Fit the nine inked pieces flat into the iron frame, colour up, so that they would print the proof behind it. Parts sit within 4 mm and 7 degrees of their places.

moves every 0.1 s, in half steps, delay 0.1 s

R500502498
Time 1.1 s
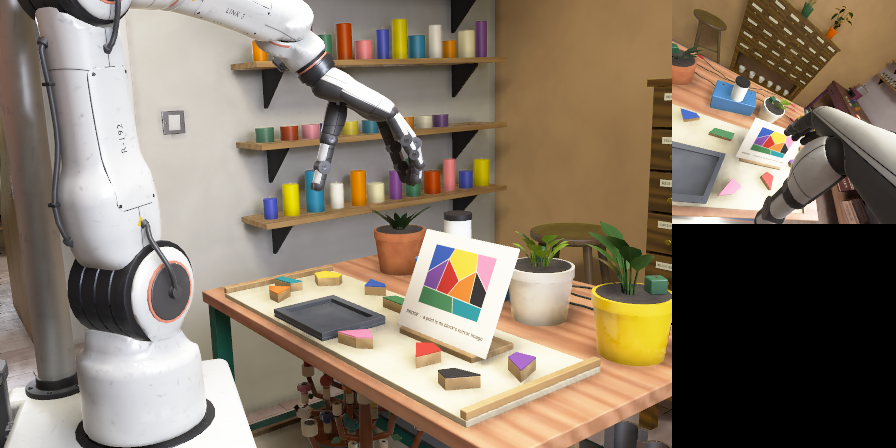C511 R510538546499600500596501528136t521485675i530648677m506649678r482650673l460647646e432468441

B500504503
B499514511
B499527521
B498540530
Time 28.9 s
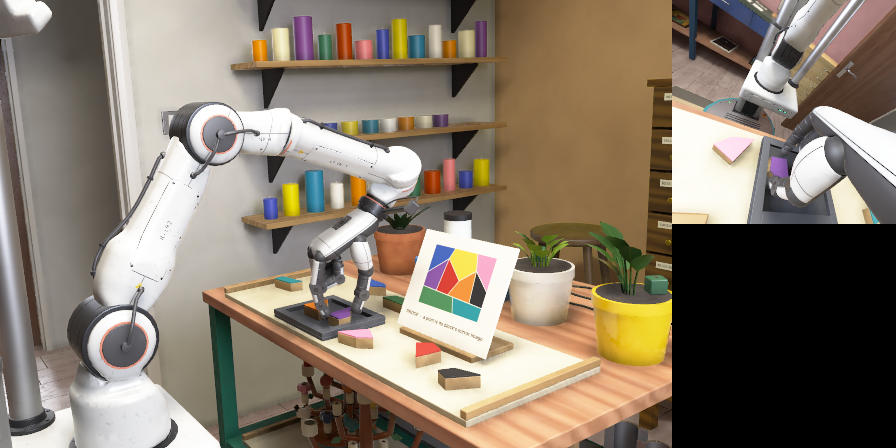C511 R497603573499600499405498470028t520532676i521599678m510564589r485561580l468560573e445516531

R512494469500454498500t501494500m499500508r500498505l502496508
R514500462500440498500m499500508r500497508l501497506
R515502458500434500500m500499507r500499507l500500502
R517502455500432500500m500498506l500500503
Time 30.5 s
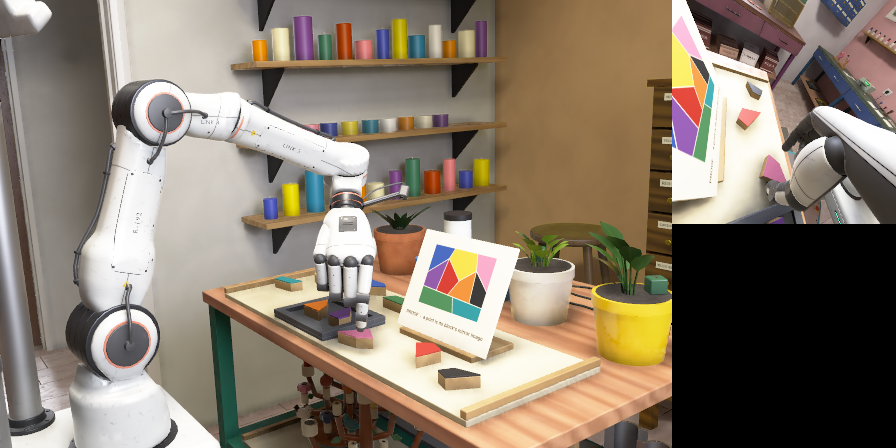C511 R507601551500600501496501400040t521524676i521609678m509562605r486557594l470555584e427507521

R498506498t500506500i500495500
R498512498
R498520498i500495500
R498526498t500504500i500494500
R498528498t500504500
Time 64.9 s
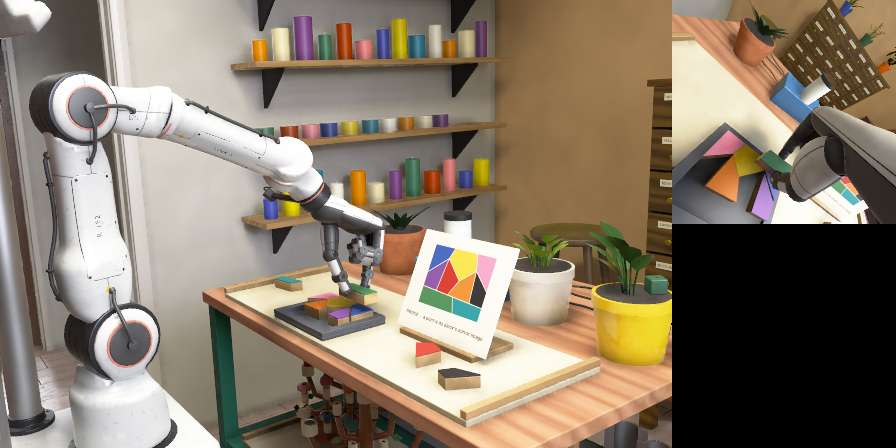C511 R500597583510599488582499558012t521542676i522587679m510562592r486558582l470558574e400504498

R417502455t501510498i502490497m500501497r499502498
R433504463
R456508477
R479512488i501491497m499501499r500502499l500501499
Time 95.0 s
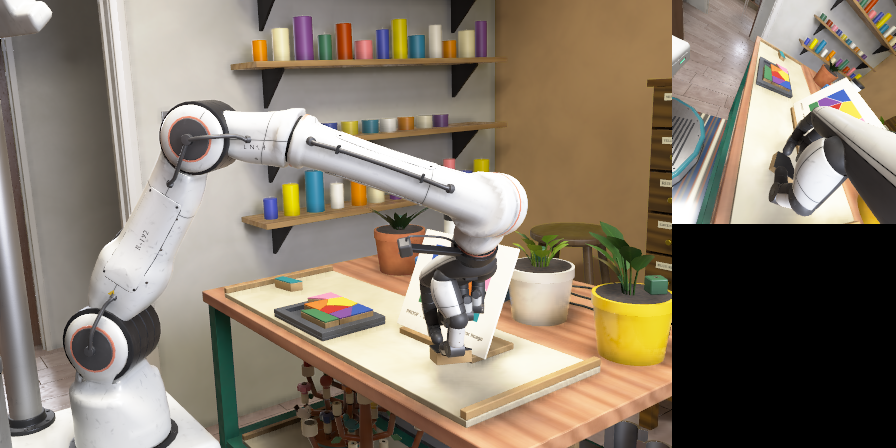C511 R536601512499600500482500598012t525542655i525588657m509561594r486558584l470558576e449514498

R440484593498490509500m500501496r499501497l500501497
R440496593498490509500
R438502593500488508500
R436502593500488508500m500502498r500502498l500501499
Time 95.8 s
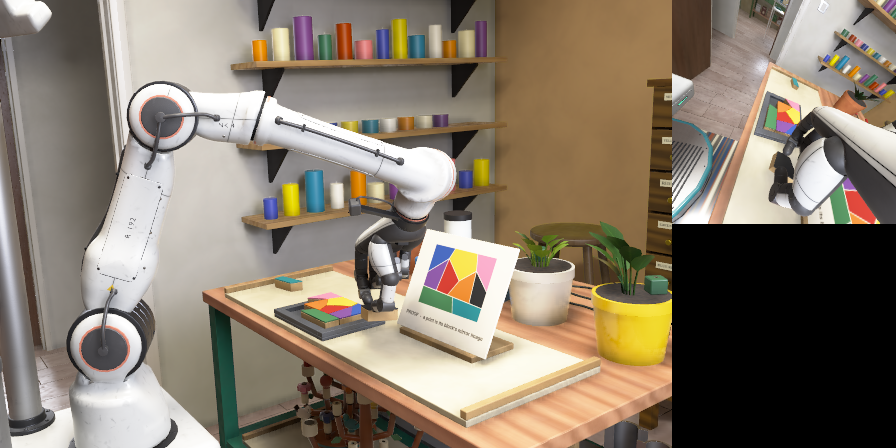C511 R509598553489599494466501594014t525542655i525588657m509564589r486560580l469560572e435507510

R438502593500490508500
R439500595501490506500
R437500595501490506500
R438502593499490506500
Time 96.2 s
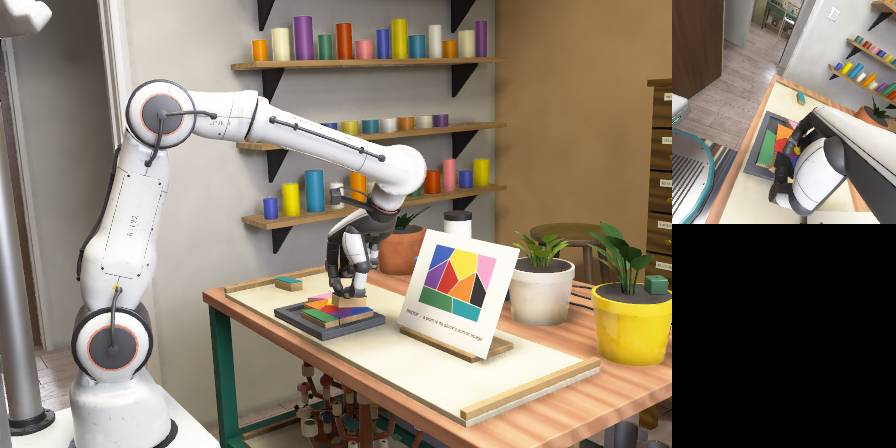C511 R496598573485599491458502591014t525542655i525588657m509564589r486560580l469560572e432507515

R439502595500488508500
R439502595499488506500
R443502586499492506500
R454502571501494506500
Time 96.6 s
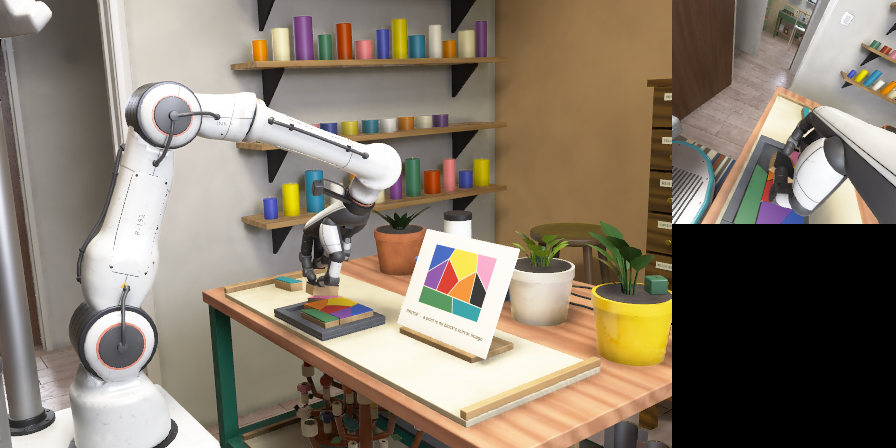C511 R483598593481597487450502587014t525542655i525588657m509564589r486560580l469560572e432508521

R471506545503496503500
R484510522502498502500
R493512508
R500512500
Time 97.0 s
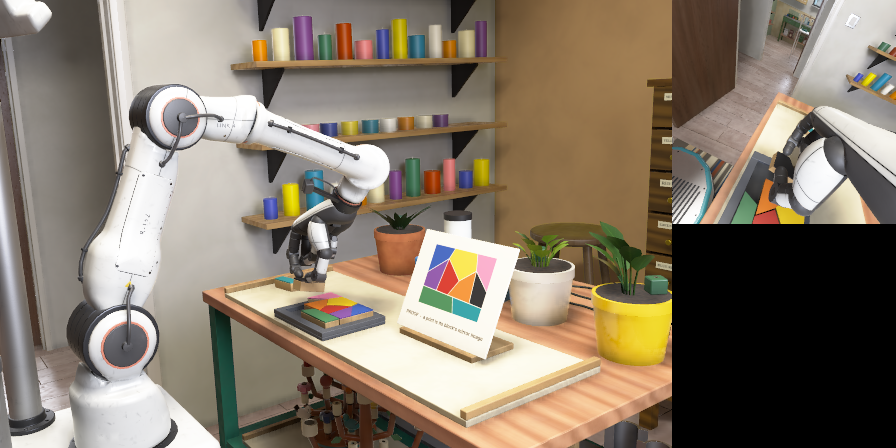C511 R478600600480597486448501585014t525542655i525588657m509564589r486560580l469560572e433509524

hold
R500502498
hold
hold
hold
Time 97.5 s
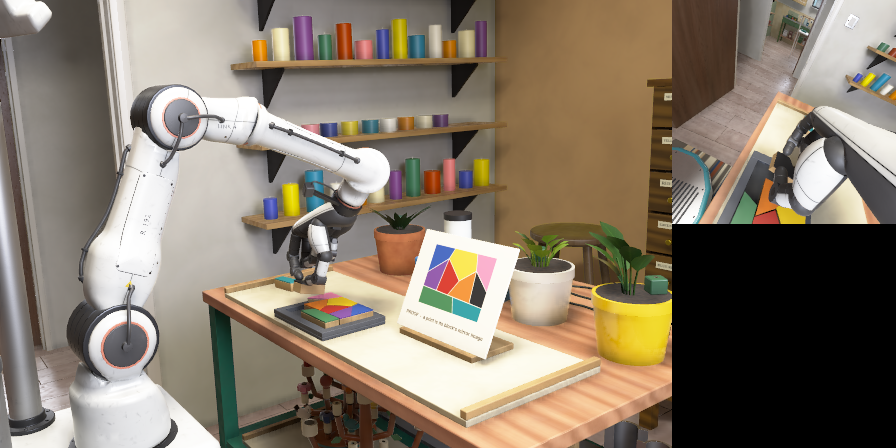C511 R478600600480597487448501586014t525541655i525588657m509564589r486560580l469560572e433509524

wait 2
R499500496
R501500494
hold
R500502498
hold
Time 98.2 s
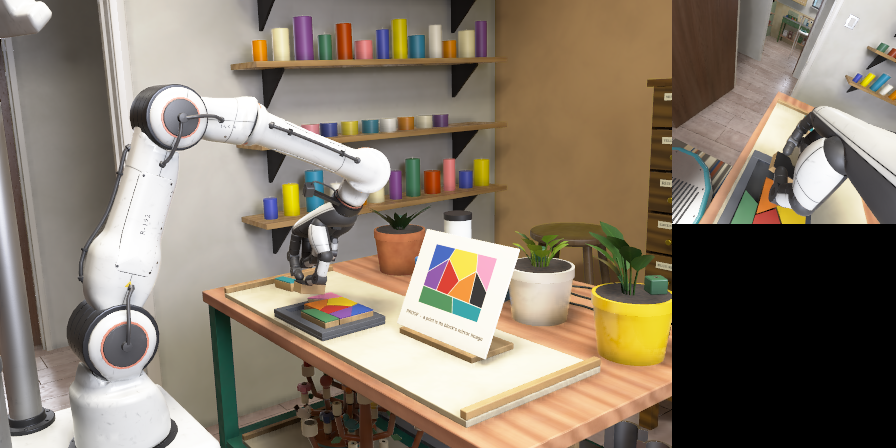C511 R478600599480597487448501586014t525542655i525588657m509564589r486560580l469560572e433509524

R498502498
R497504495
R496508493498500502500
R497512495
R499512496
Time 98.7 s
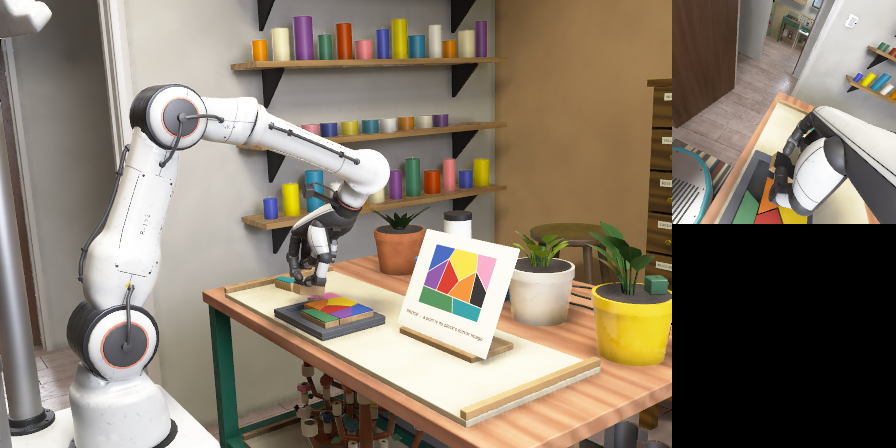C511 R478601598479597487448501586014t525541655i525588657m509564589r486560580l469560572e434509524

R500510498
R500508498
R500504498
R502502498503500497500
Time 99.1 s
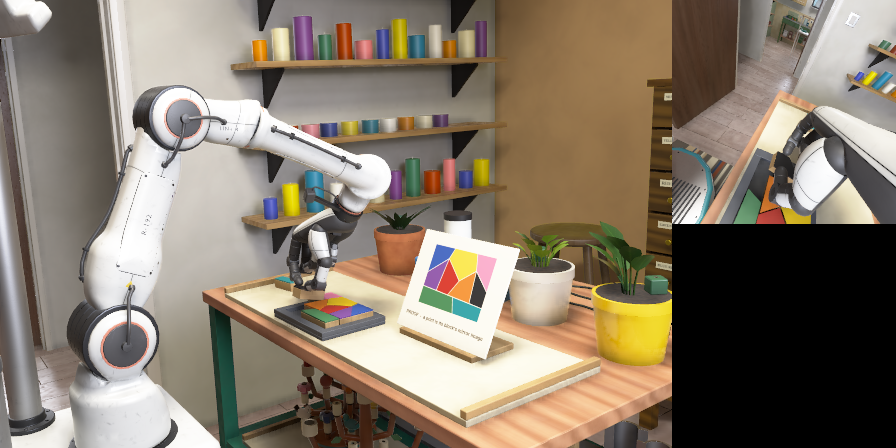C511 R478603598479597486448501586014t525541655i525588657m509564589r486560580l469560572e434509524

R501504496506500490500
R497508495511500483500
R493510495514500481500
R492510493512500481500
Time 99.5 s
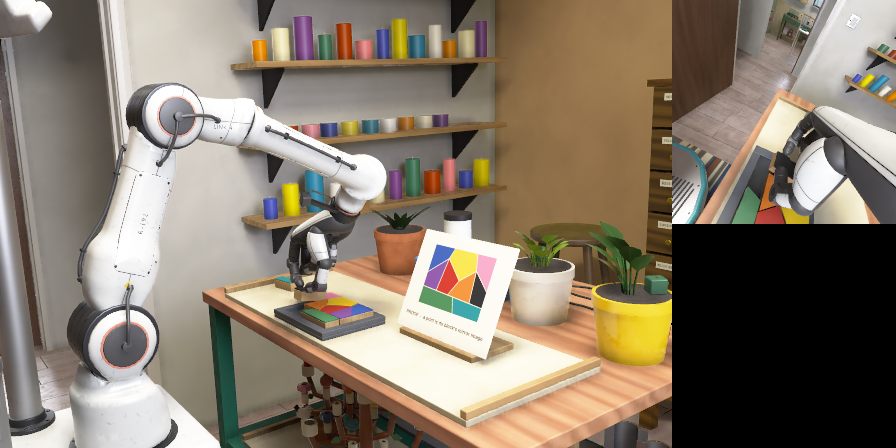C511 R478605598487599492448500586014t525541655i525588657m509564589r486560580l469560572e429507520

R497510495509500486500
R502510498506498490500
R506510499
R506510499
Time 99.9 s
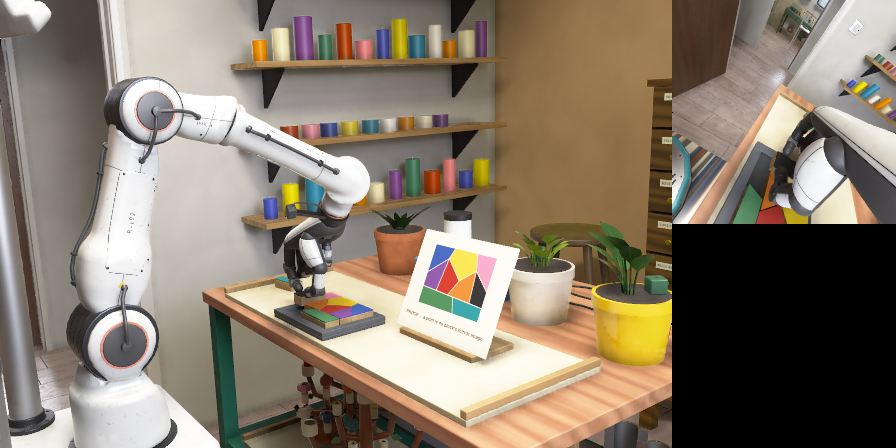C511 R479607598496600498448500585014t525541655i525588657m509564589r486560580l469560572e425506518

R503510497
R502510498
hold
R500504498
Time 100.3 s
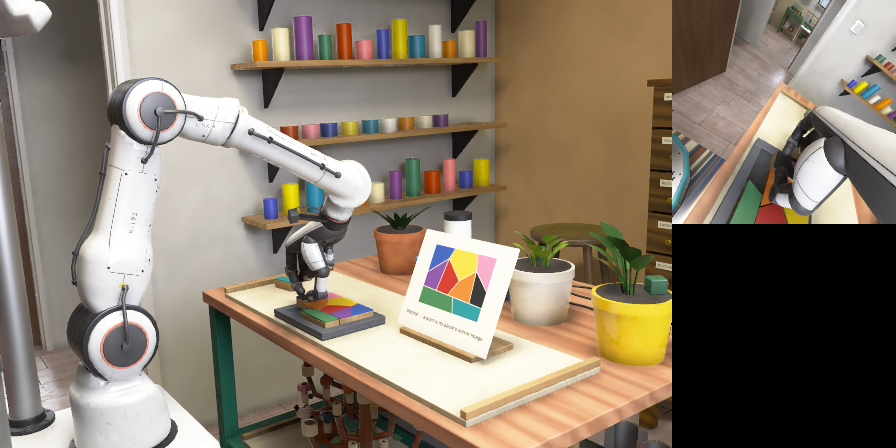C511 R479609598496600498448500585014t525542655i525588657m509564589r486560580l469560572e426506518

hold
hold
R500500498t500505498i501495498r499501499
R500498498t500502499i500498499r500501500
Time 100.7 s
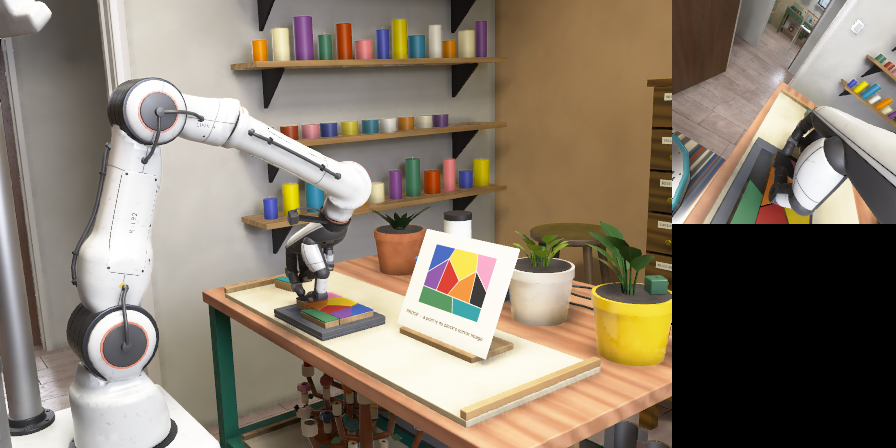C511 R479609598496600498448500585014t525542655i525588657m509564589r486560580l469560572e426506518

R500496498t500499500i500501500r500499500
R498494500500502500500t500498500i500502500r500499500
R497494507500508500500t500497500i500503500
R494492518502516500500t499495500i499507500m500499505r500499502l500499502
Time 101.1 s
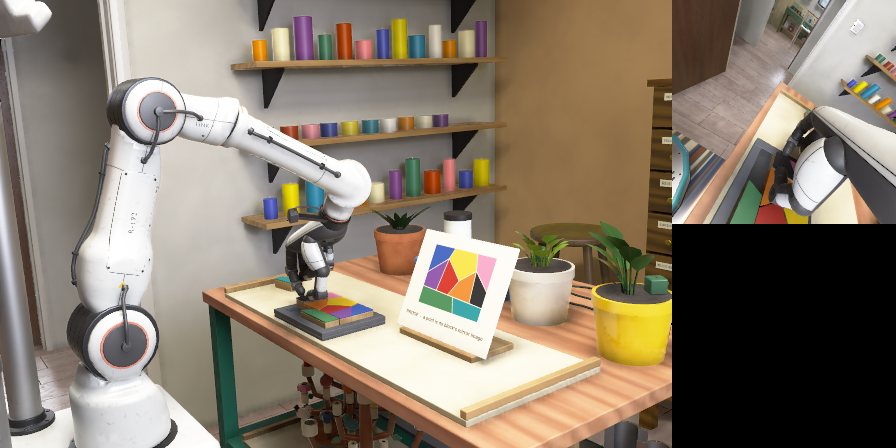C511 R479607598496600498449500586015t525540655i525590657m509564589r486560580l469560572e425506518

R487490535502528500500i499507500m500499508r500498509l501497507
R484488548502540498500m500499508l500498505
R481488563502552498500m499500509r500499505l501498507
R476490571502558498500m499500508r500500503l501499506
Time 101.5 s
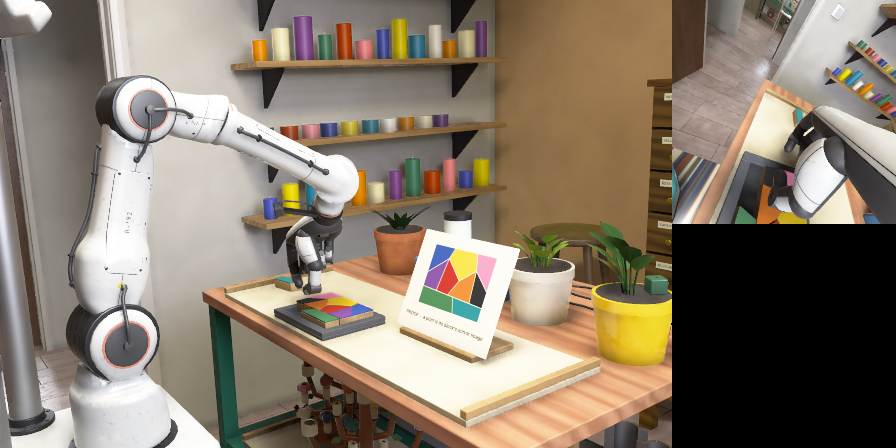C511 R477605607496600498471500596023t524536655i524597657m509563597r486558588l469557578e420504516

R478494568503554495500m500499507r500500503
R480496561503548495500i500500499m500499504
R483496555503544497500r500500503l500500502
R484496548503540497500r500500503
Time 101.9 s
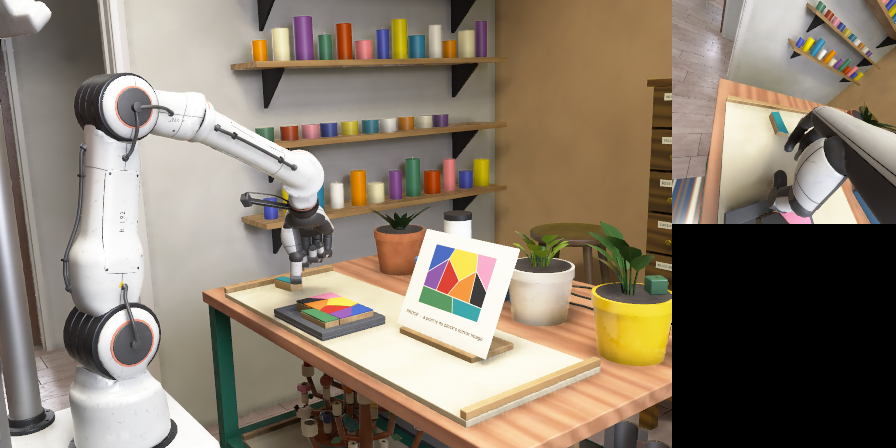C511 R473604622496600499510502599022t524536655i524597656m509562605r486558591l470556584e415504515

R483496547503538495500
R485498544503534495500
R487498544503532497500
R488498541502532498500
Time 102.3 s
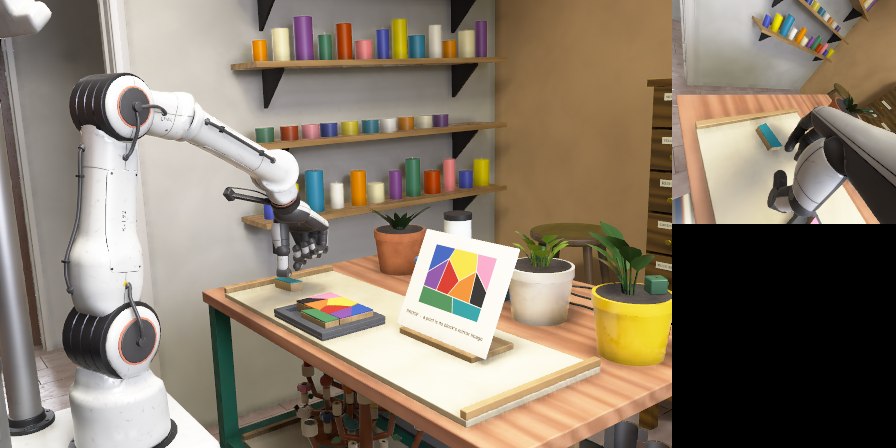C511 R470604632497600500537501593022t524536655i524597656m509562605r486557594l469556585e414504516

R486498540502532498500
R486500540502532498500
R487498544500534498500
R488498541500532498500
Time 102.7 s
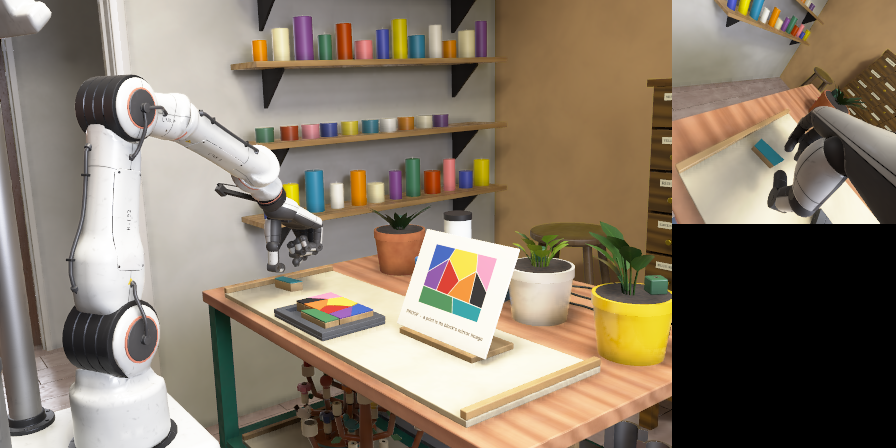C511 R467603641498600501559501581022t524536655i524597656m509562605r486557594l469556585e415505523

R490500531502526498500
R494500518502516498500
hold
hold
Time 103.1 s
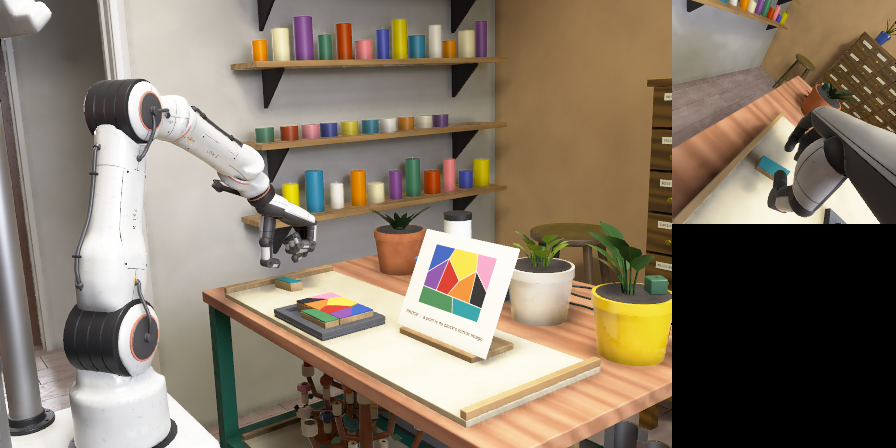C511 R465603647499600501572500570022t524536655i524597656m509562605r486557594l469556585e415506527

R500500498500500500500
hold
hold
hold
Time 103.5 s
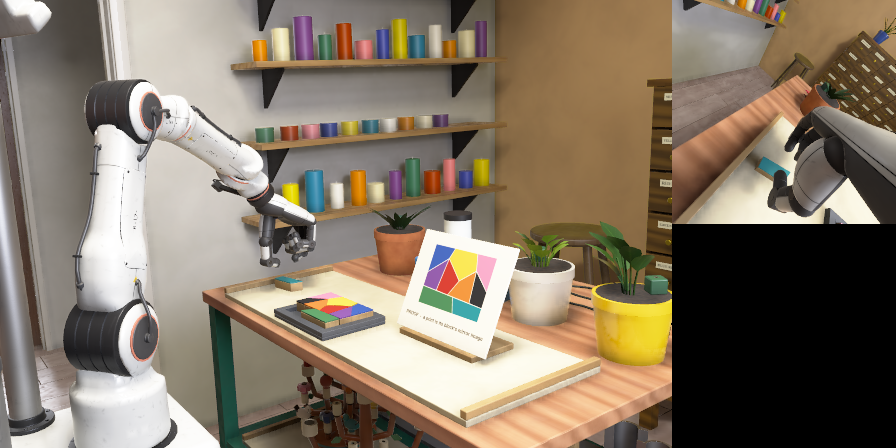C511 R465603648500600500572500570022t524536655i524597656m509562605r486557594l469556585e415506527

R499508496t500501499
R497514497500498500500t500503499i500498500m500500499r500500499l501500499
R497524497t500503500m500500501r500499500l501500500
R497530497t500501500i500499500m500500501
R499532496t500503499i500497499m500500498r500500498l500500498
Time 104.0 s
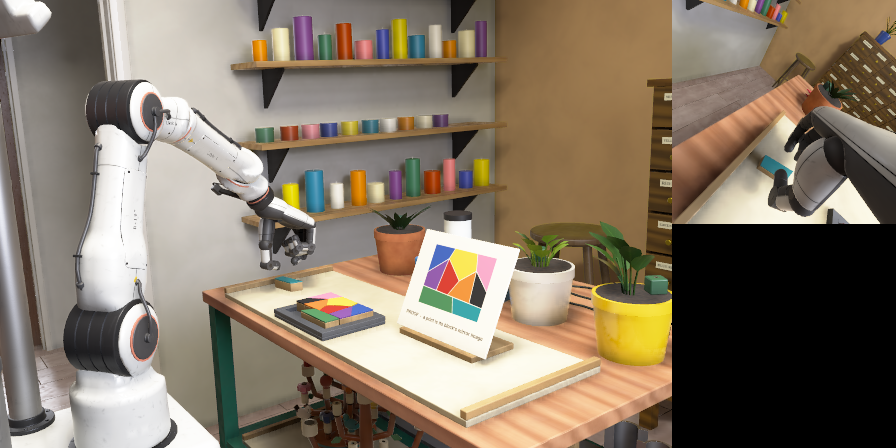C511 R465607647500600500571500570019t524538654i524596656m509562605r486557593l470556585e415506528

R500528498500500500500t500499500i500499500m500501500r500501500l500499500
R500522498t500501500i500498500m500500499r500501500l500500499
R498516498m500500502r500500502l500500501
Rm500500501r499500500
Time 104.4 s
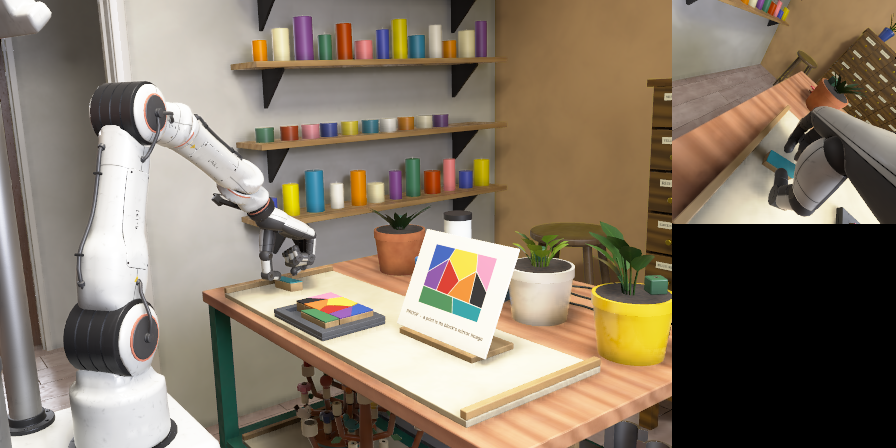C511 R465612647499600500571500570018t524539654i524594656m509562604r486558593l470555584e416507530

R500502498r500500501
hold
hold
Rt500504500i500495500
R501500496
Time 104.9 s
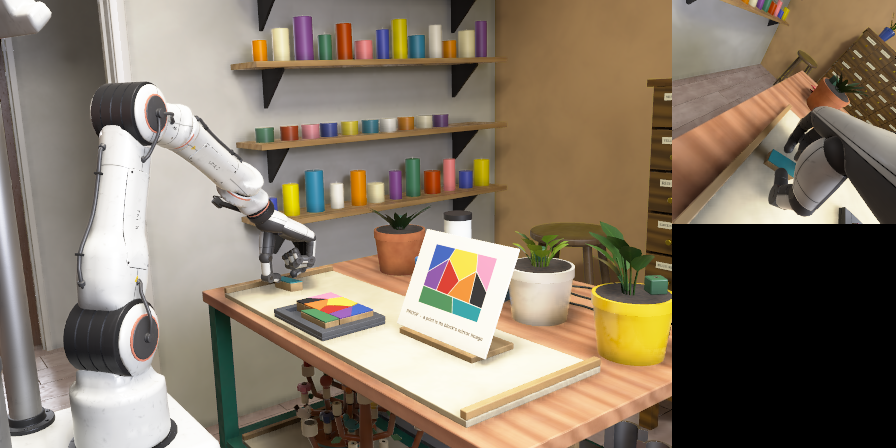C511 R465612647500600500571500570016t524540654i524593656m509562605r486557594l470556585e416507530

hold
Rt501502500i501495500
Rt500502500
Ri500495500
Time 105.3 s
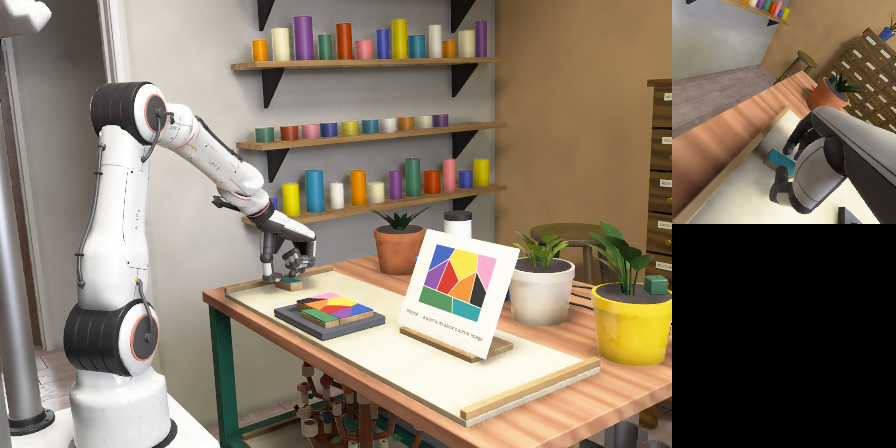C511 R465612647500600500571500570009t524544654i525587657m509562605r486557594l470556585e416507530

Rt500503500i500495500
Rt500503500i500498500
Rt500501499i500498498r500500499
Rt501503498i501496497m500500497r500500496l500500497
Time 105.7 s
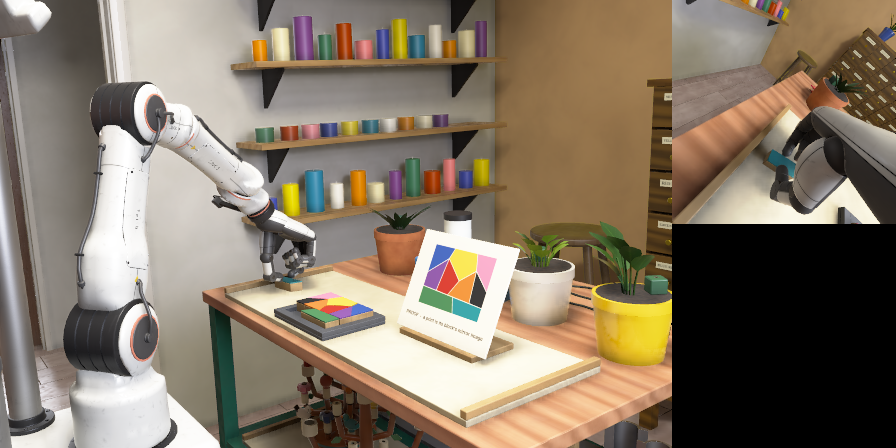C511 R465612647500600500571500570008t524545655i525586657m509562605r486557594l470556585e416507530

Rt501505498i501494497m500499495l501501496
Rt501505498r500500496
R500492498t501506498i501494498m500500495r499500496l501501496
R501480496m500500495r499500496
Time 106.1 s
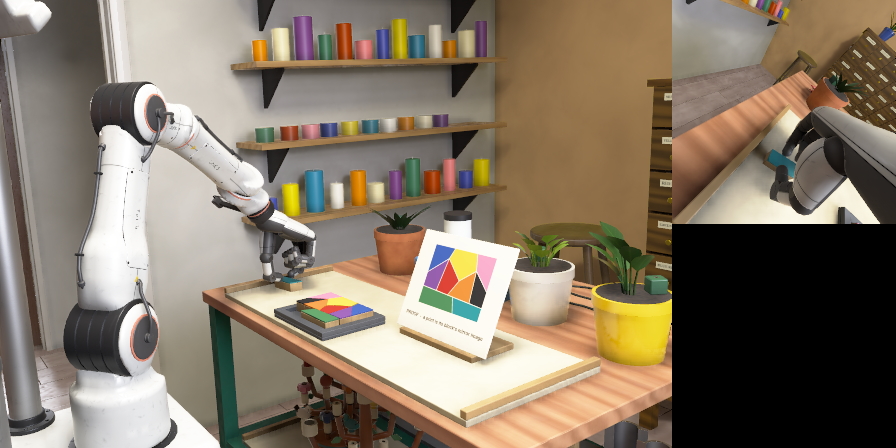C511 R465612647499600500571500570008t525545655i525586657m509561600r486557589l470557580e416507530

R503456487r500501496l501501497
R504442472502502502500i501494497m500500496r500501496l500501497
R509446445505504505500m500500496r500501496l500501497
R515464419506506507500
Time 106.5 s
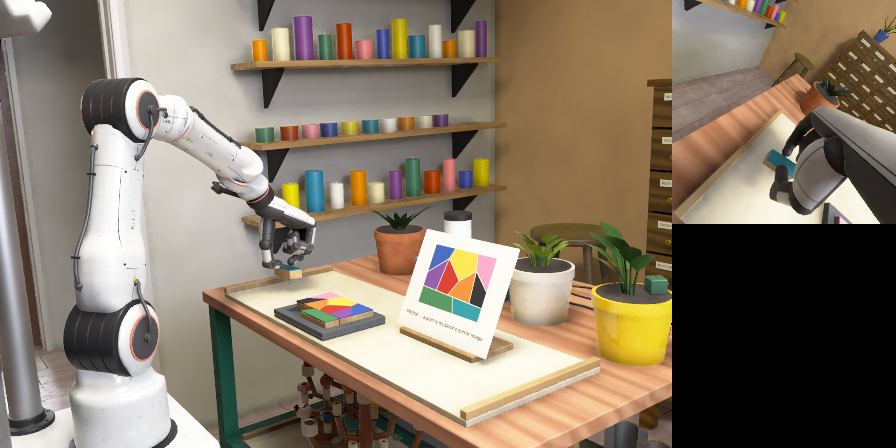C511 R466601641498600502572500569008t525545655i525585657m509561594r486558584l470558576e413505521

R520482402508508509500m500501496r500501496l500501497
R520496393508508509500
R519502389508508509500
R519502388508510509500t500507497m500502498r499502499l500500499
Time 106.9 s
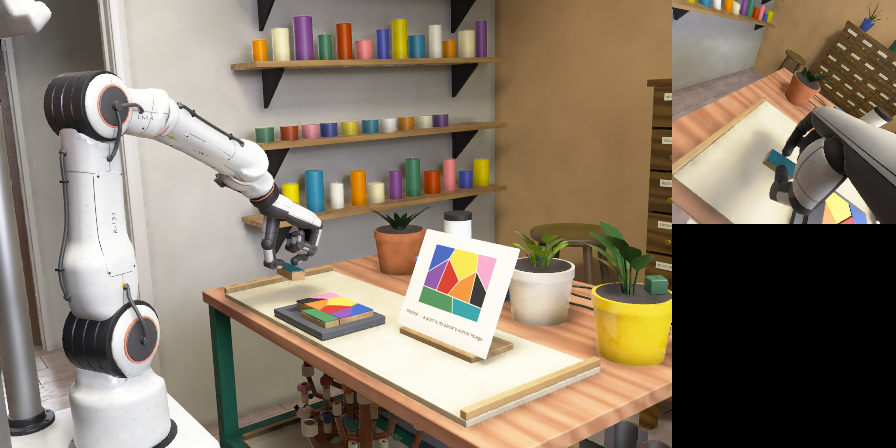C511 R470599619492599510576499565008t525544655i525585657m509562590r486559580l469559573e406503502

R519502388508510509500
R521504389508508509500
R520504402508508507500
R515504419506506507500
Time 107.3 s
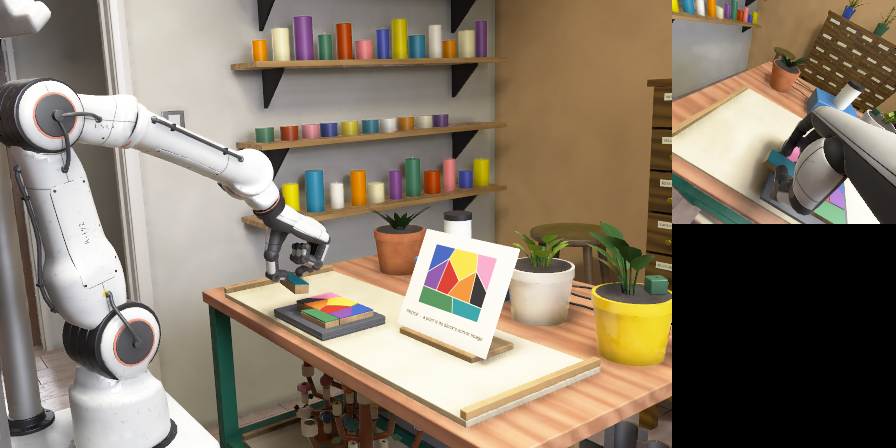C511 R473599597488597519580499560009t524545655i525586657m509564589r486560580l469559572e392506488

R509508447501504504500
R507512474498502502500
R504514491
R501512496
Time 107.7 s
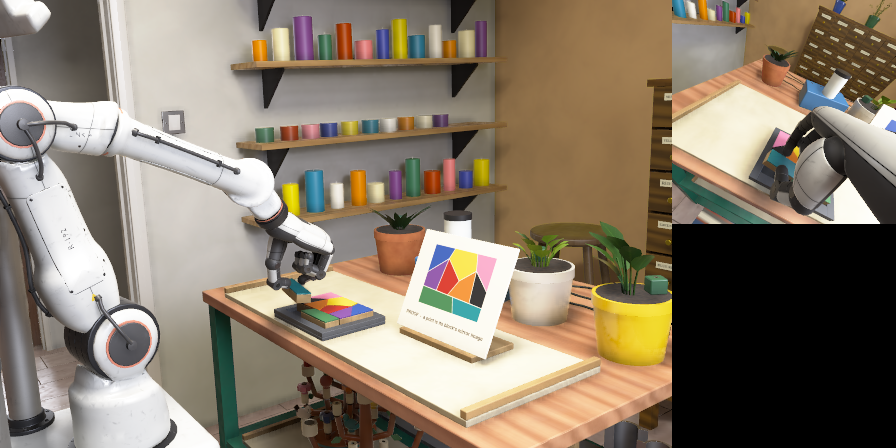C511 R474600590486597521581500558009t524545655i525586657m509564589r485560580l469559572e388507487

hold
hold
R502502500
hold
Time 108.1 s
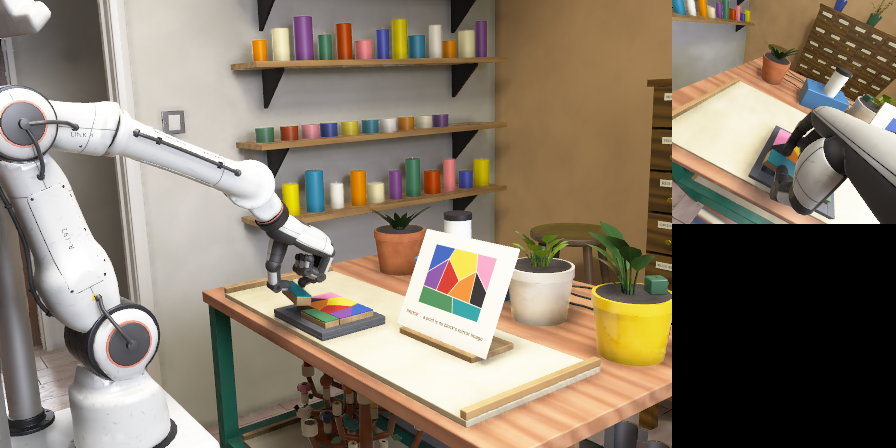C511 R474601590486597520581500558009t524545655i525586657m509564589r485560580l469559572e388507487

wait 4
R502502500
hold
hold
R500502500
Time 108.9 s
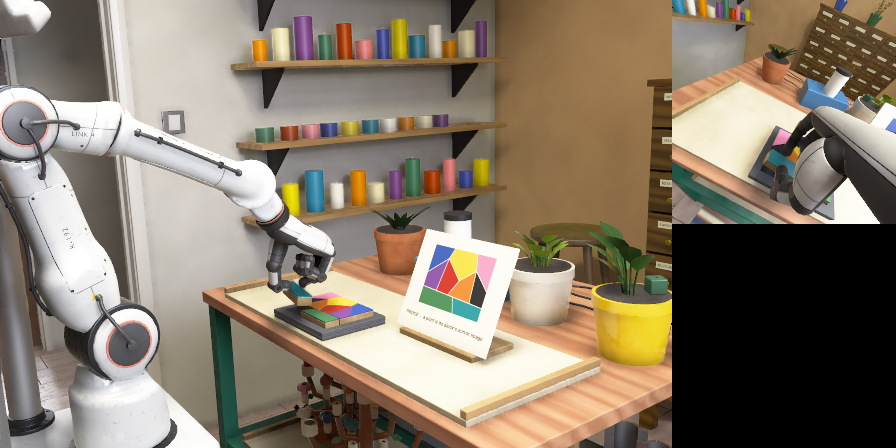C511 R475601590486597520581500558009t524545655i525586657m509564589r485560580l469559572e388507487

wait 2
R502506502500500498500
R503510503497498495500
R500512502
R500510500
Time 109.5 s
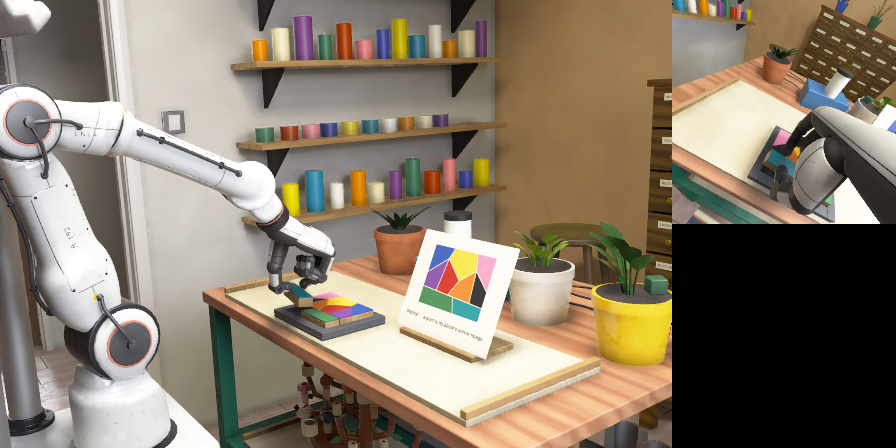C511 R475602590488598518581499559009t524545655i525586657m509564589r485560580l469559572e389507488

R502510498
R502508498
R502506498
R502506498498502498500
